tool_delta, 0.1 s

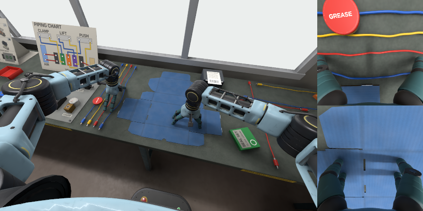R 142 564 338, 0 100 1, -99 0 17, 112, tips 18 -67 130, 19 65 131, -19 66 131, -19 -67 130. L -255 578 503, -13 99 3, 23 0 97, 112, tips 19 94 113, 19 -95 113, -19 -94 113, -19 95 112. Base. Head 11 52. Camera 578, 0 79 62, 100 0 0

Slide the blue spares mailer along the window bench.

R523495504500501498489t500501501i500497501m500497501r500500501 L500500502499500500500t500500500i500500500m500499499r500499501 B500500500
